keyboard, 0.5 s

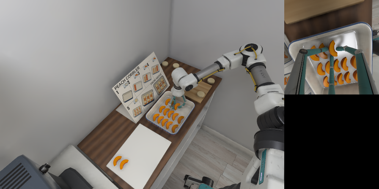R 162 971 685, -1 100 0, 13 0 -99, 30, tips 0 -21 199, 20 12 199, -17 10 199. Base. Camera 989, -6 77 64, 100 7 0

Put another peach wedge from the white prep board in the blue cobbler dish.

> a47 r63 s52 e5 thumb 0 -1 0 index -1 -1 0 middle -2 1 0
